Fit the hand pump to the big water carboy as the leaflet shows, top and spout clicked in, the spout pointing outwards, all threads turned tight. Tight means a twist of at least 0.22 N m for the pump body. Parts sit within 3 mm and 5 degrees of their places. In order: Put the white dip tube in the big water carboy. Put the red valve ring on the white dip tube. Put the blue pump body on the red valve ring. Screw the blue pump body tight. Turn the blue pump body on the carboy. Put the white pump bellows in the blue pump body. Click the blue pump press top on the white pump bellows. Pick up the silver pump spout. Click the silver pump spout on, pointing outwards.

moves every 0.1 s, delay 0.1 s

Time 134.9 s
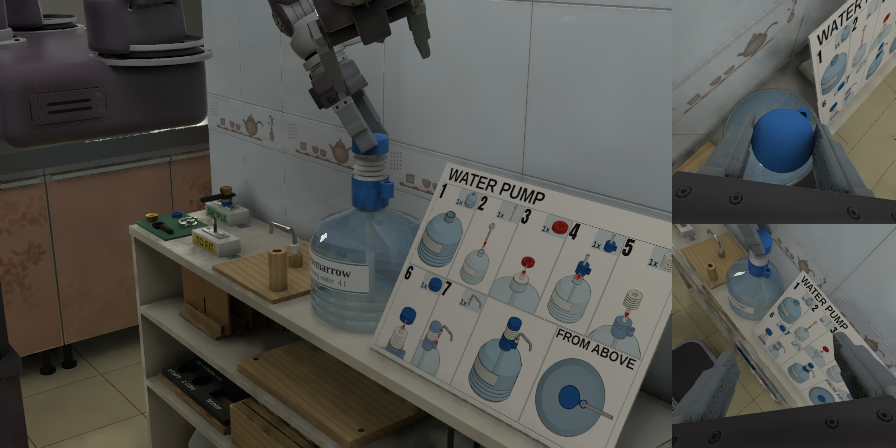C518 R513536504521573565593465509094e472432477 L516575580551584484471499404057e449469578

hold
hold
hold
L498498501
L493489503
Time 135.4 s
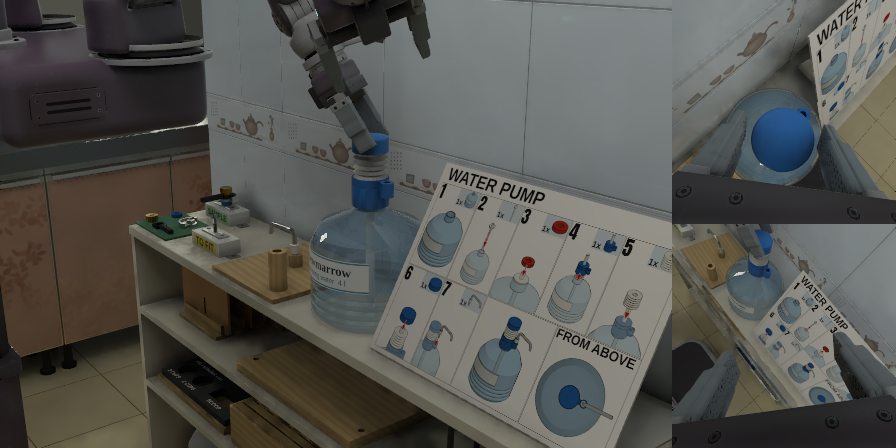C518 R513536504521573565593465509094e472432477 L516575580551584484471499404071e449469579

L488480506500502501500
L482482509502509504500
L478491511503518507500
L473504515505528511500
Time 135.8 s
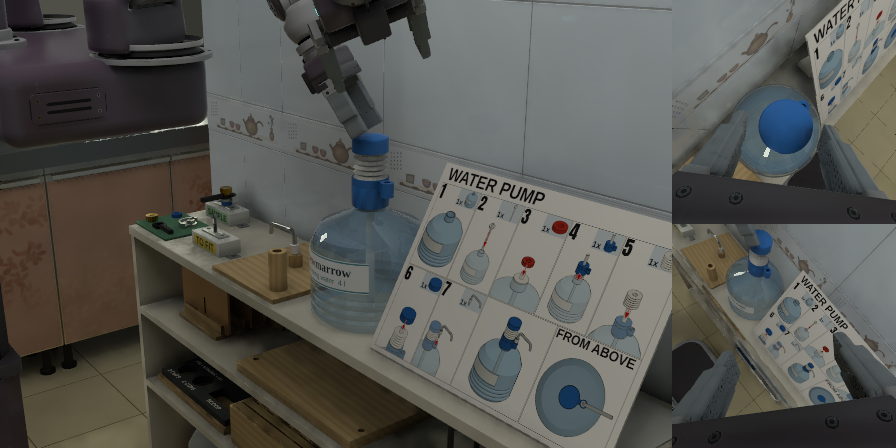C518 R513536504521573565593465509094e472432477 L511569583547586481463500407071e448461582

L469513520508536513500
L469519522512542514500
L471522523516546513500
L474523523518547511500
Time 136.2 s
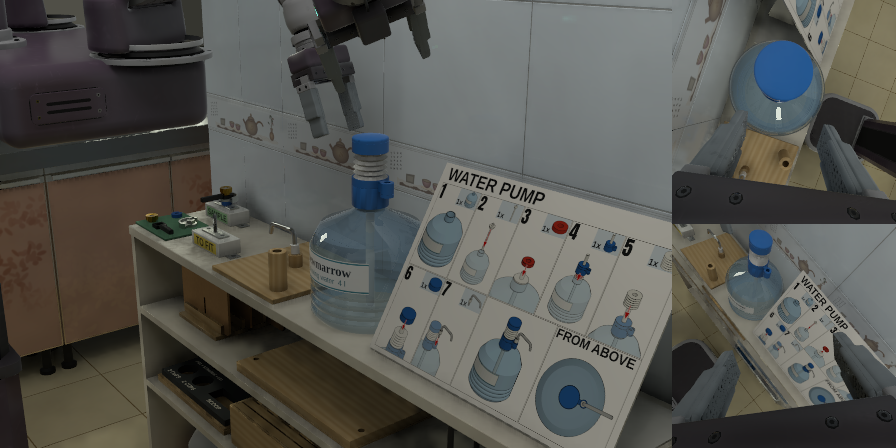C518 R513536504521573565593465509094e472432477 L500574590523594475426500432071e452462588

L477522522519547508500
L481521521517548503500
L483521519513549500492
L485522518507550499500
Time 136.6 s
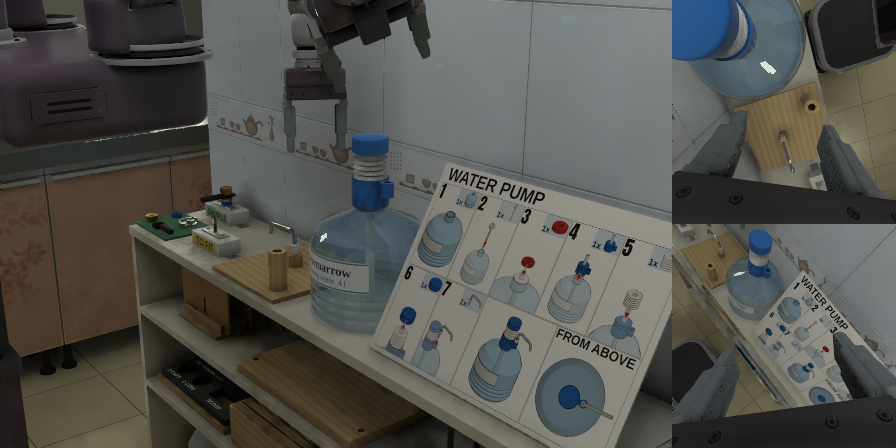C518 R513536504521573565593465509094e472432477 L491583599501600494400500494071e456468588

L485523518502551500491
L486523518500551500500
L486523517500551499492
L487523516500551499500
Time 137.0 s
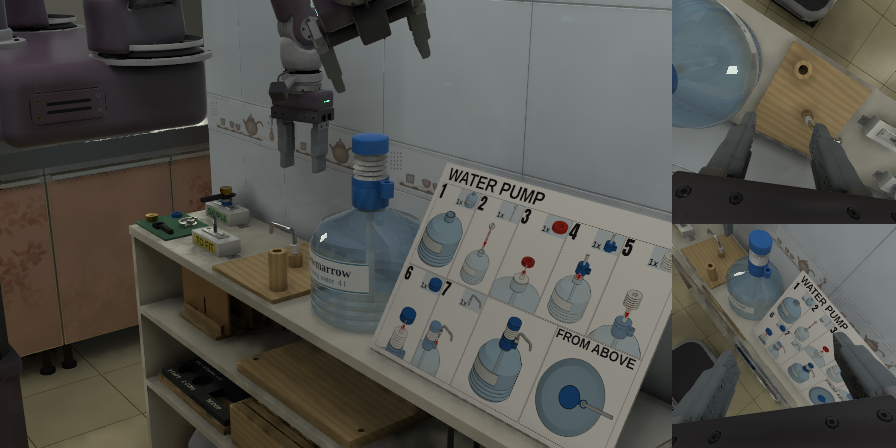C518 R513536504521573565593465509094e472432477 L486593607500600500422500563054e457474593

L487523516501550499491
L488524517501551498500
L489525518500551498491
L490526520500551498500
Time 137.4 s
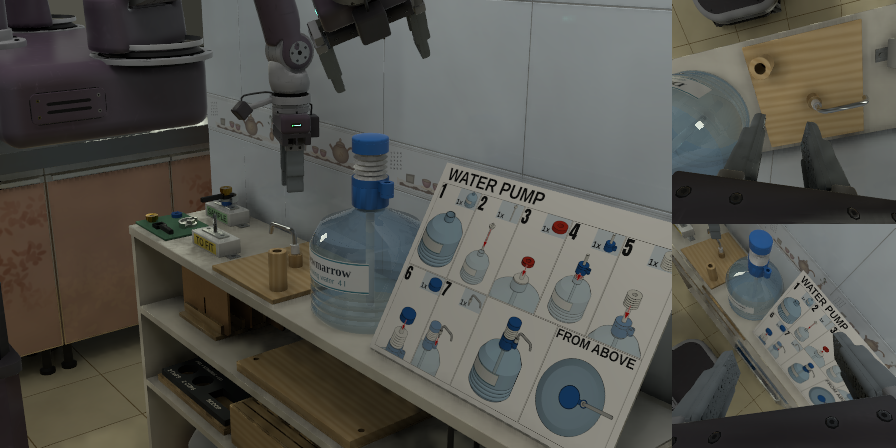C518 R513536504521573565593465509094e472432477 L481603614501600500485500599037e456483599

L490528522499550498500
L493528523499546498500
L496527523499541498500
L502520521500532498500
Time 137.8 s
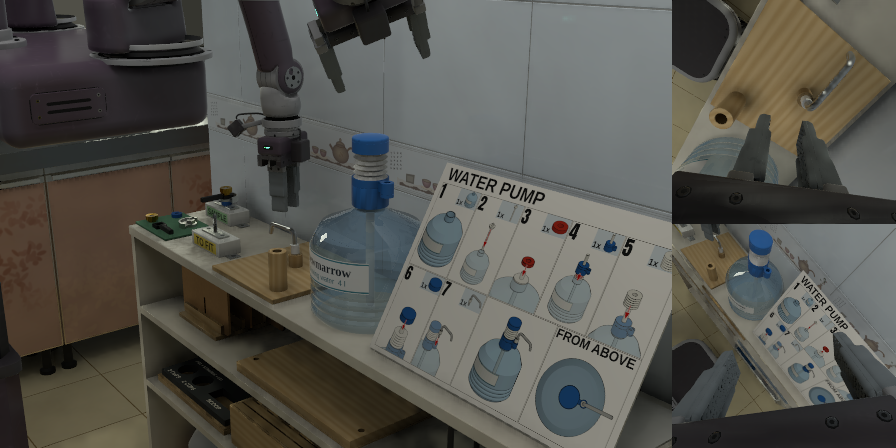C518 R513536504521573565593465509094e472432477 L477617625503600497560501580028e452499609

L507512518500522498500
L506505510500512499500
hold
hold
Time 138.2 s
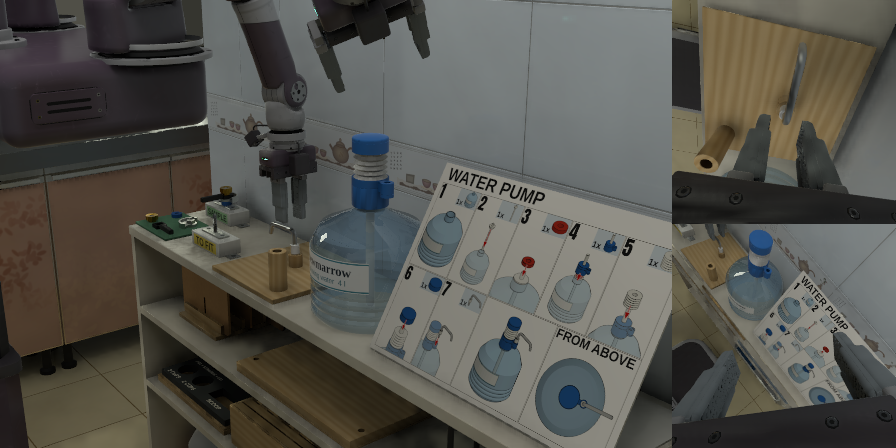C518 R513536504521573565593465509094e472432477 L479622631503600495579500561028e451504611

hold
hold
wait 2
L500499499
hold
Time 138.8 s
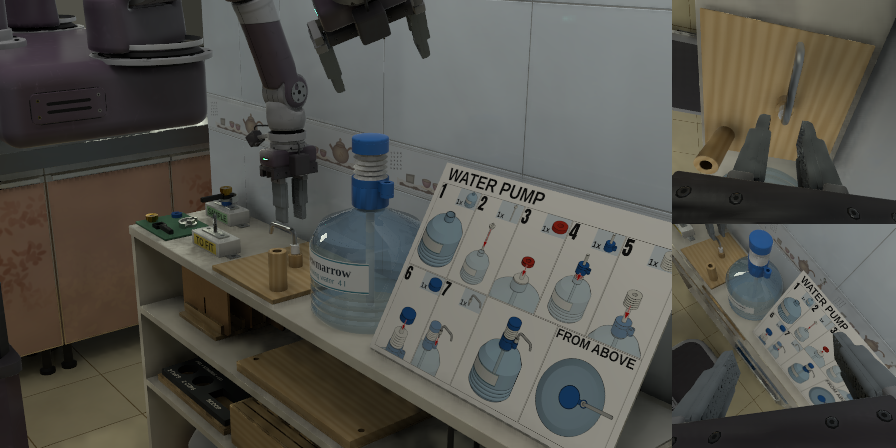C518 R513536504521573565593465509094e472432477 L479622631503600496579500561028e451504611

hold
L499499500
L499501500
L500512499
L502523498
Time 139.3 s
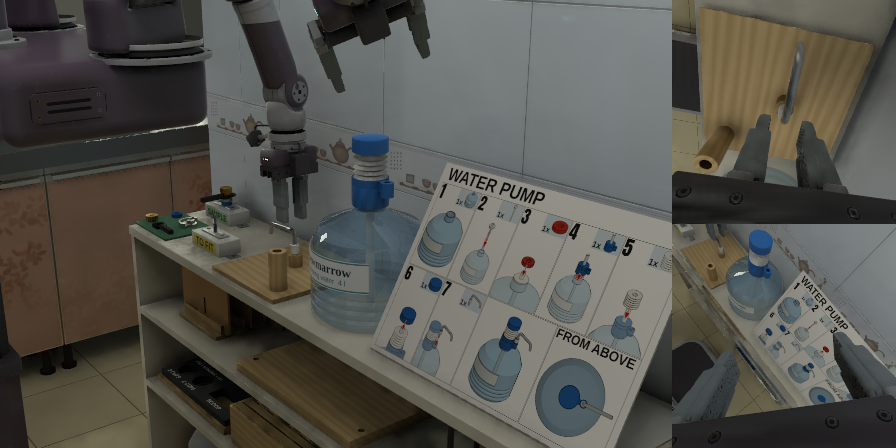C518 R513536504521573565593465509094e472432477 L479622631503600496579500561028e451504611

L501524498501500500500
L500518499
L499509499
L499502499
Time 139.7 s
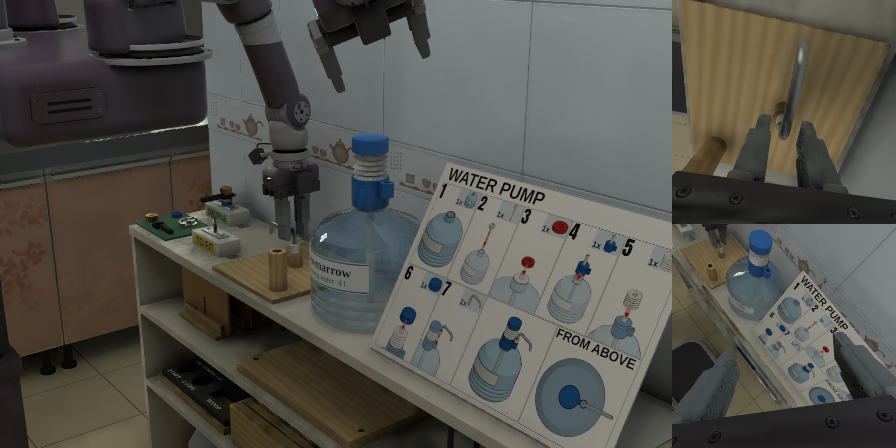C518 R513536504521573565593465509094e472432477 L480631630503600496579500561028e452514610

hold
hold
L499499500500500500472
hold
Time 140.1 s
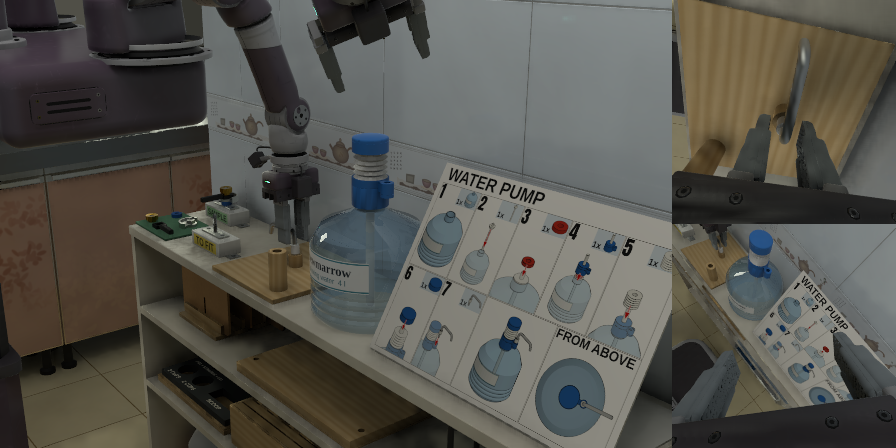C518 R513536504521573565593465509094e472432477 L480632630503600497579500561028e452514610

hold
hold
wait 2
L500485500
L500471499
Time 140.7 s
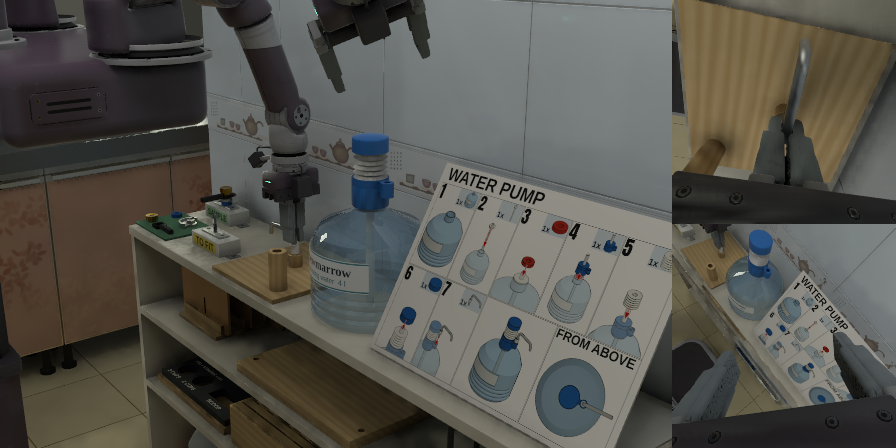C518 R513536504521573565593465509094e472432477 L480631630503600497579500561008e452514610

L500463495500496500500
L500462490500490500500
L502461482501481501500
L503461474501471501500
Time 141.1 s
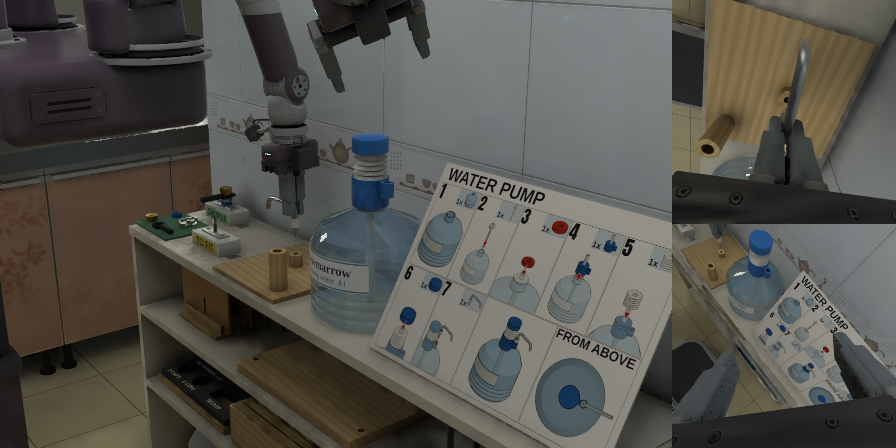C518 R513536504521573565593465509094e472432477 L481615626504600498570499572008e453496607

L505462466501461501500
L506463461500454502500
L507466458500450502500
L507470458500448502500
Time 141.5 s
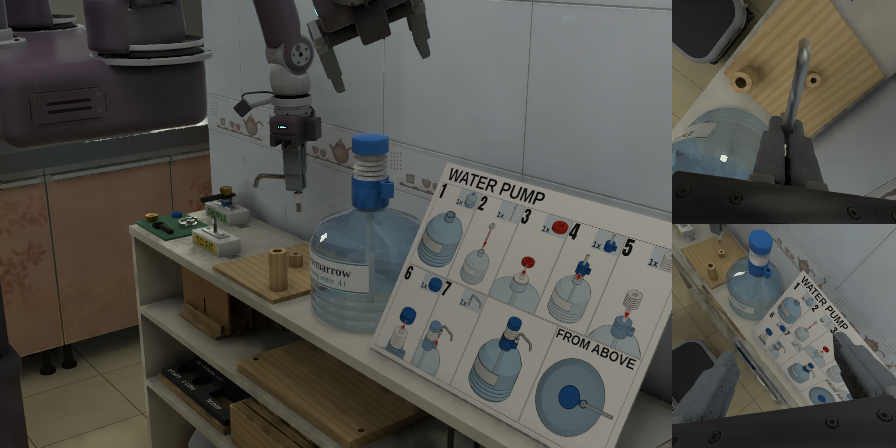C518 R513536504521573565593465509094e472432477 L483601613503600501523498597008e455483599

L508474459499448502500
L509476459499447501500
L509478460500448500500
L510478459500448500500
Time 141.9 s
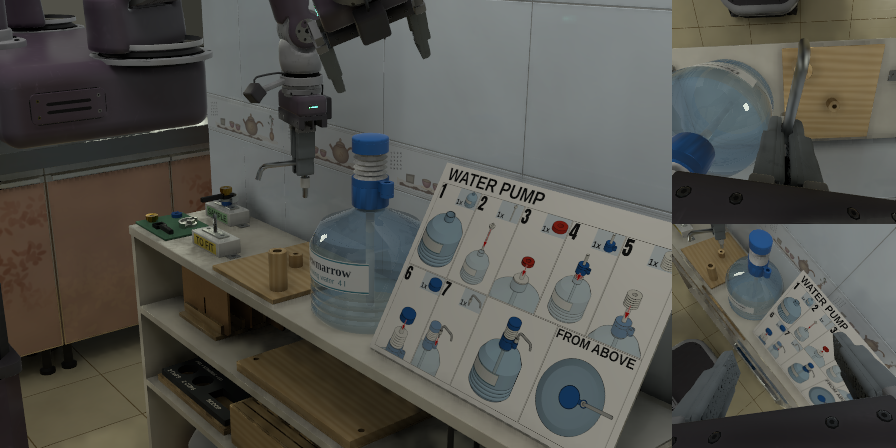C518 R513536504521573565593465509094e472432477 L488589594500600502443498582008e458470583

L512479459499448500500
L515479459499448499500
L518479459500448499500
L521480460500449500500
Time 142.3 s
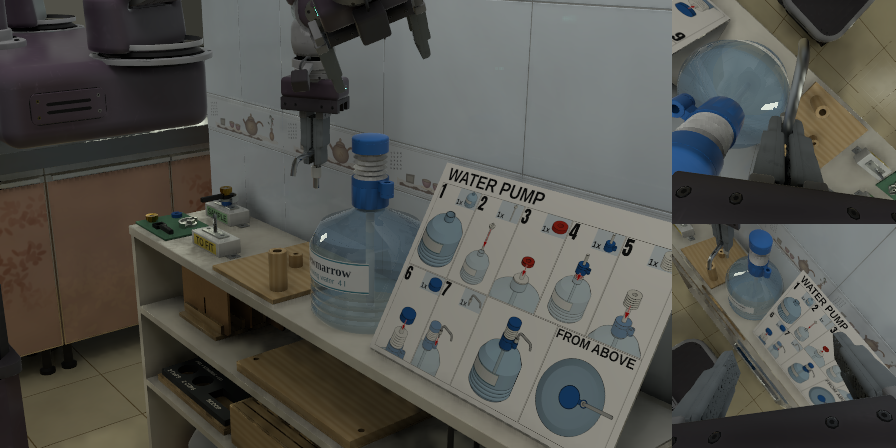C518 R513536504521573565593465509094e472432477 L493582579500600502404500530008e458466574

L526481464500454500500
L529484470500460499500
L530488482500468499500
L530491493500475499500
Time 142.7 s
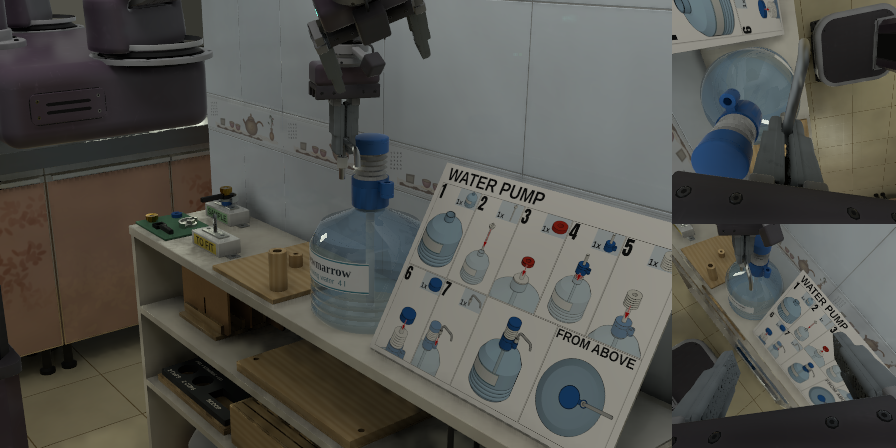C518 R513536504521573565593465509094e472432477 L505575565499600502406500467008e460464563

L528494504499480499500
L523497509500485499500
L512498508500492499500
L503499503
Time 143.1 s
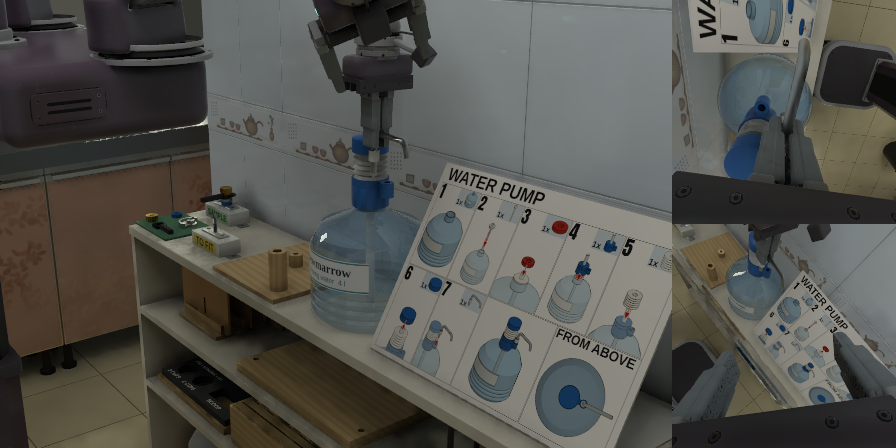C518 R513536504521573565593465509094e472432477 L516573566499600501418500443008e464469564

hold
hold
L499499500500500500500
hold
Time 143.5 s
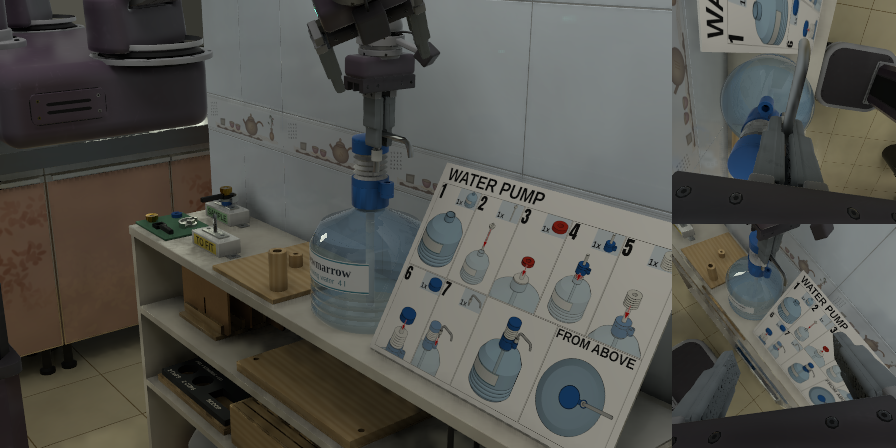C518 R513536504521573565593465509094e472432477 L516573567500600501418500443008e464470564

L501500503
L503502506
L505505508500500499500
L505506508
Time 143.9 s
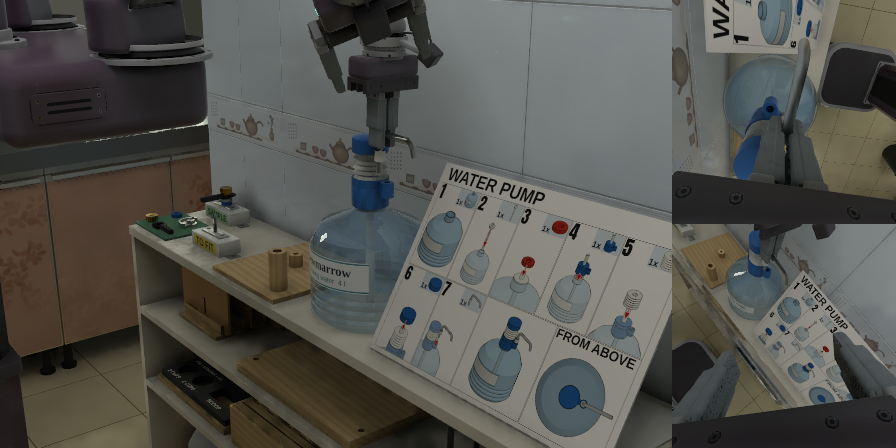C518 R513536504521573565593465509094e472432477 L518574568499600501418500443008e465471565

L505504508
L503503506499501499500
L502502503
L500503501500500499500
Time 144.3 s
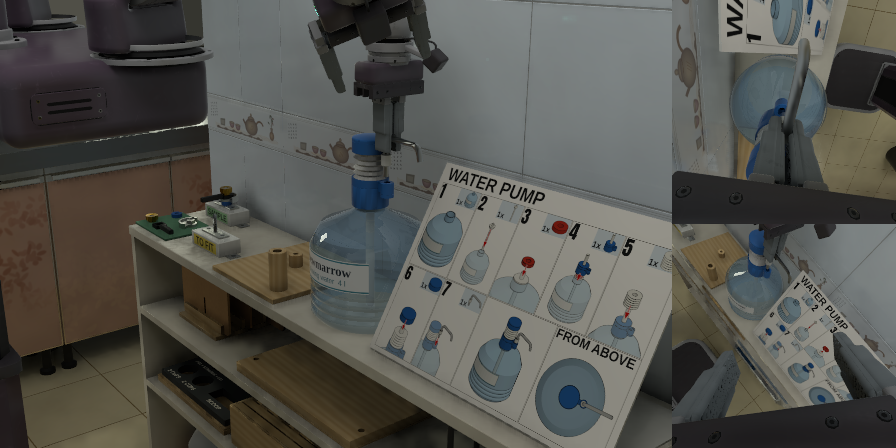C518 R513536504521573565593465509094e472432477 L520576571501600500418500443008e466474567

L499504500
L498504500
L498504500
L499504501
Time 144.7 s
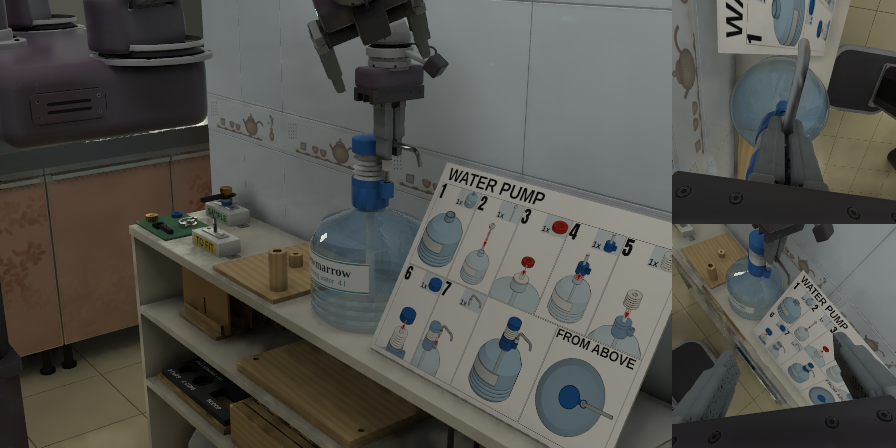C518 R513536504521573565593465509094e472432477 L520578571501600500418501443008e467476567

L499503501
hold
L498500500
hold
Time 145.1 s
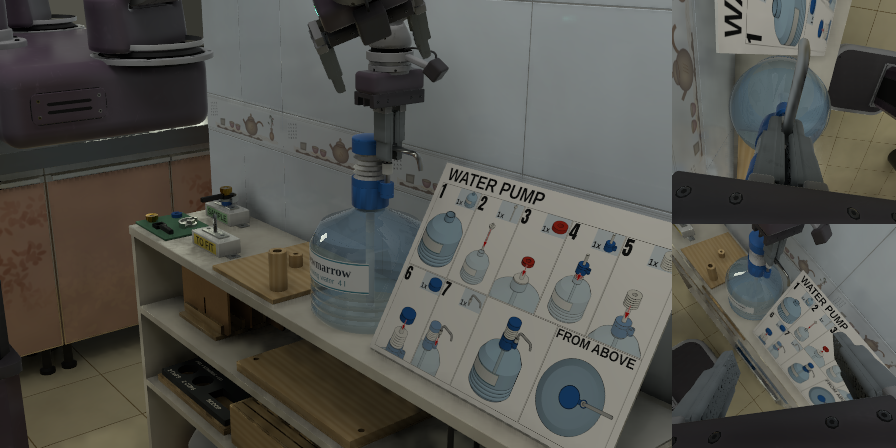C518 R513536504521573565593465509094e472432477 L521579571501600500418501443008e467477567

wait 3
L498499501
hold
hold
L497503501
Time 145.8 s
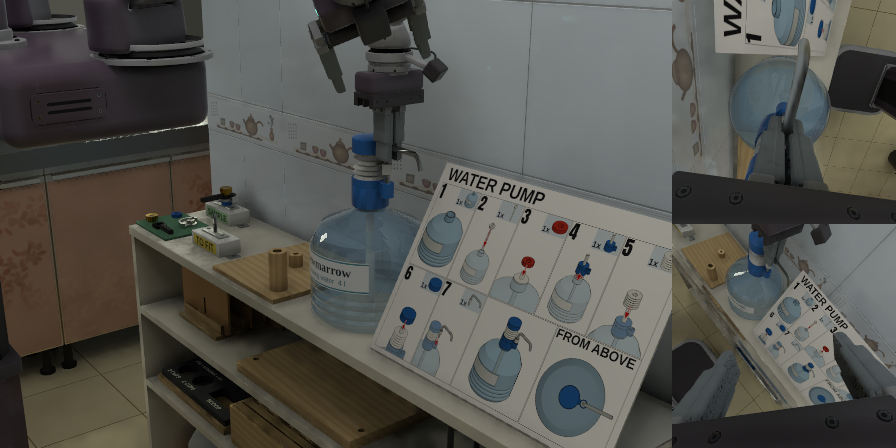C518 R513536504521573565593465509094e472432477 L521579571501600500418501443008e467477567

L497508500
L498511500
L498511500
L498511501
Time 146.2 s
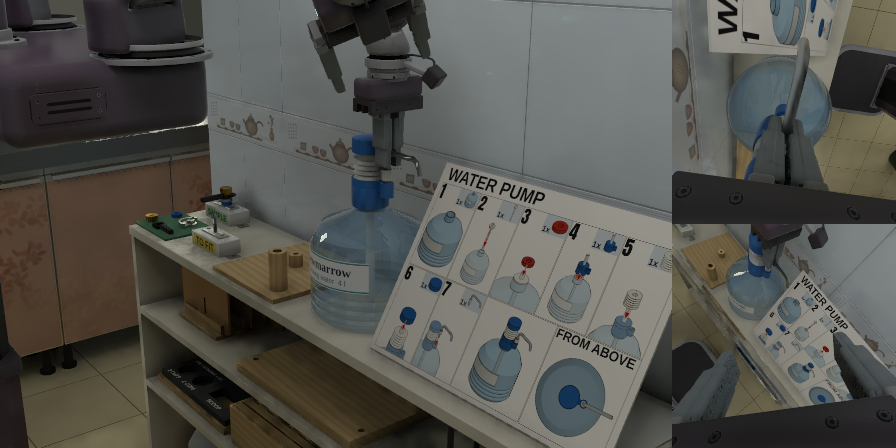C518 R513536504521573565593465509094e472432477 L520582571501600500418501443008e468479567

L497514501
L497515501
hold
hold
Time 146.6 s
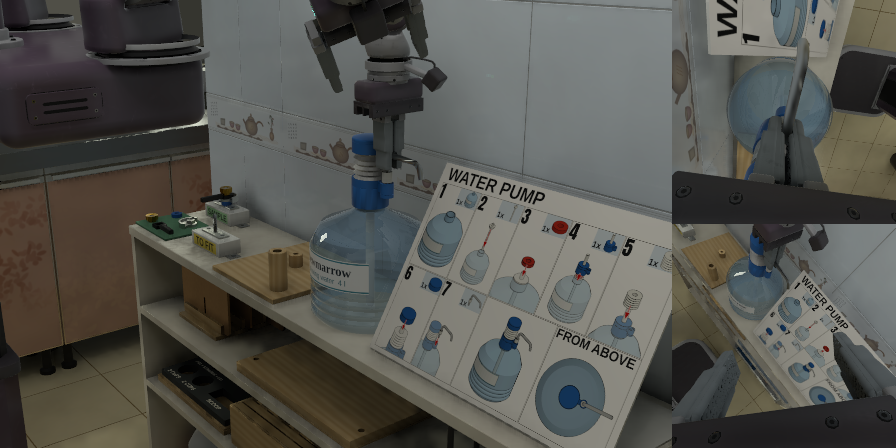C518 R513536504521573565593464509094e472432477 L521582571502600500418502443008e468480567

L497509501
L497504501
L498500501
L498497501
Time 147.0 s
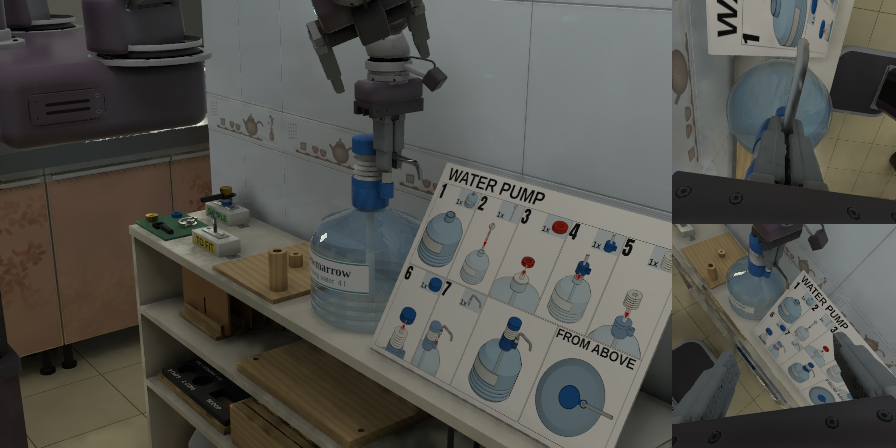C518 R513536504521573565593465509094e472432477 L521582571502600500418501443008e468479567

L498496501
hold
hold
L498499500500500500500
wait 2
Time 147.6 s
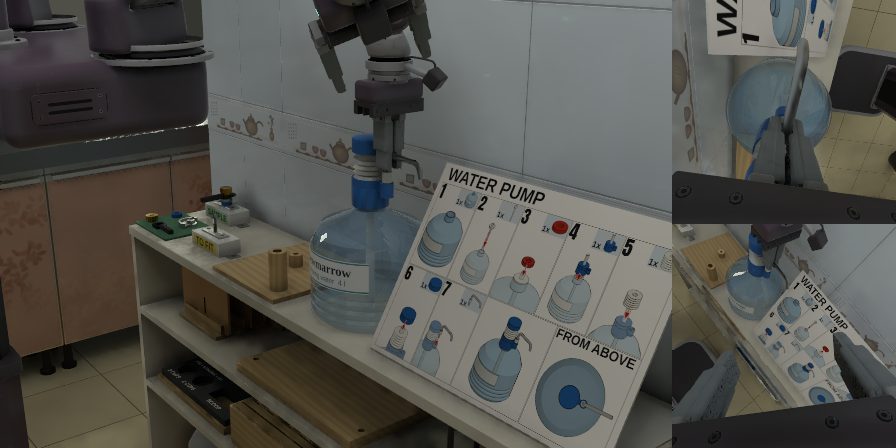C518 R513536504521573565593465509094e472432477 L521582571501600500418501443008e468479567

hold
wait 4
L499499500500500500522
hold
hold
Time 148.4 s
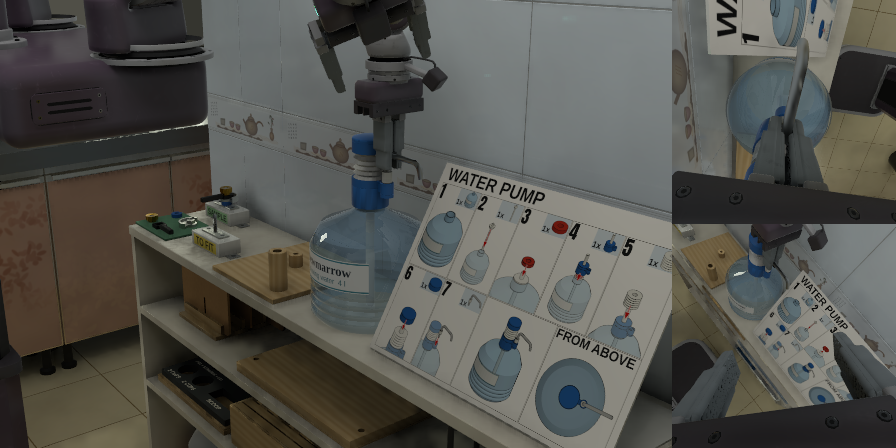C518 R513536504521573565593465509094e472432477 L521582571501600500418501443008e468479567

hold
L498496501
L498483501
L498469501
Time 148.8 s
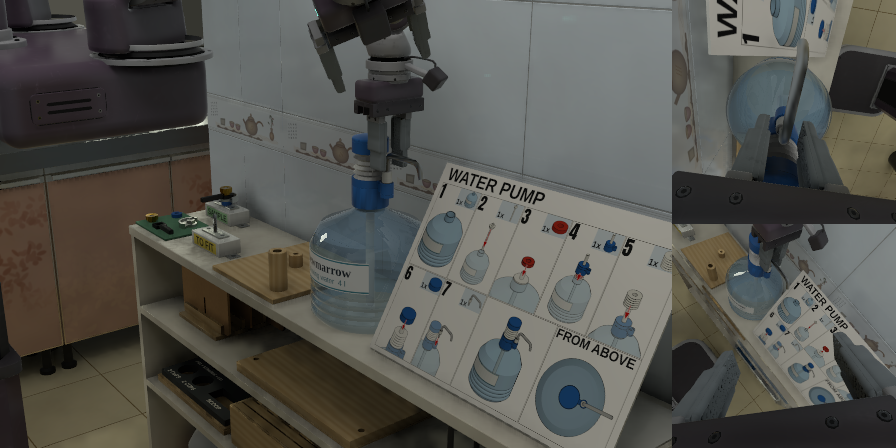C518 R513536504521573565593465509094e472432477 L521582571501600500418501443030e468479567

L497462501499498499500
L494464501497496498504
L489468502494492496500
L485474503491487493509
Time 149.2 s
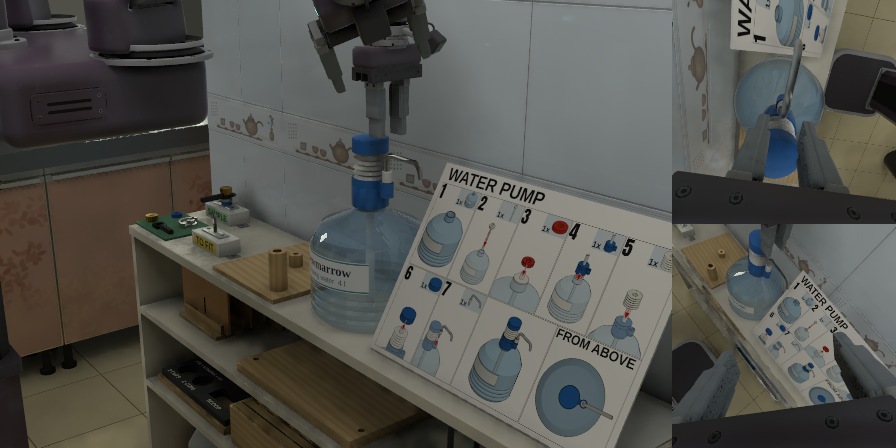C518 R513536504521573565593465509094e472432477 L520568571503600498419501441034e463468567

L480476504488482490500
L475479505486479487517
L472482507486476483500
L470484509487474481500
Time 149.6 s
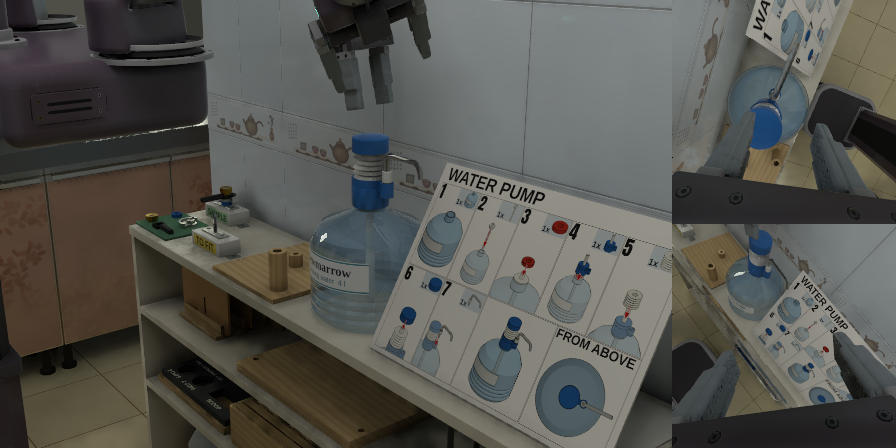C518 R513536504521573565593465509094e472432477 L512558573520597485436501423060e452454572

L468485512488473480500
L467488513490473479500
Re501500500 L466491513493476480500e438510490
L469495511495482485500e462503494
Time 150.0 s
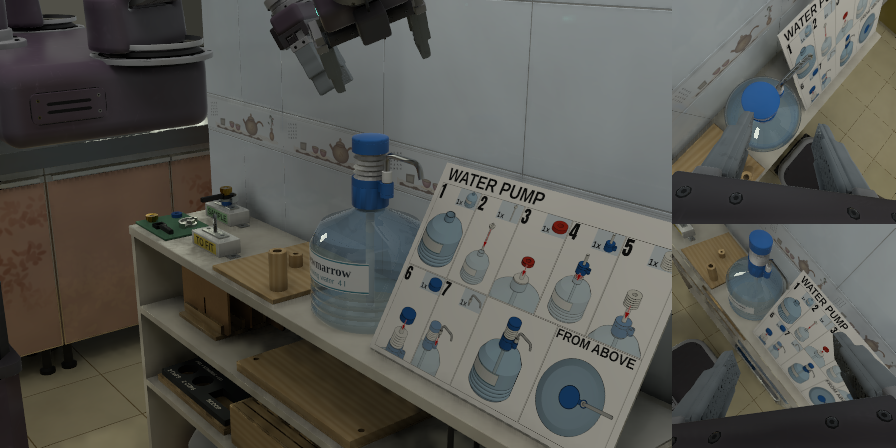C518 R513536504521573565593465510094e472432477 L498552578557580484474500403060e422451571

Re501499499 L477497510498488490500e485494500
L490499507500494495500e497495502
L498500503e500499501
Le500500500
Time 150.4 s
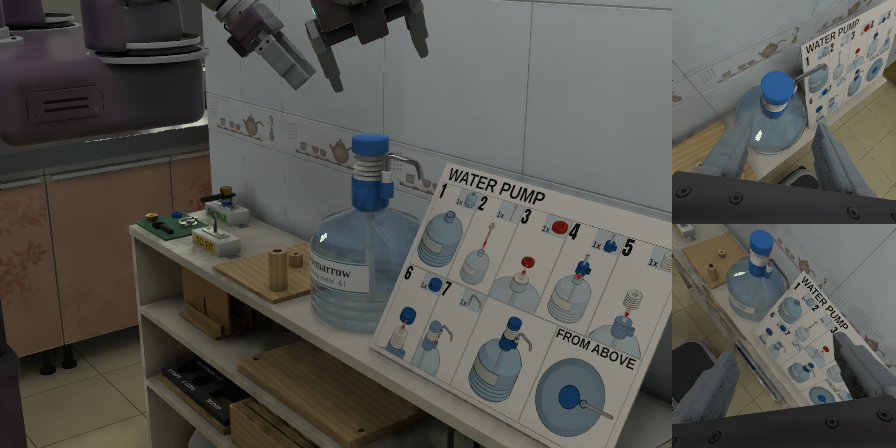C518 R513536504521573565593465509094e473432476 L489551582569572492489500401060e418450571

hold
hold
hold
hold
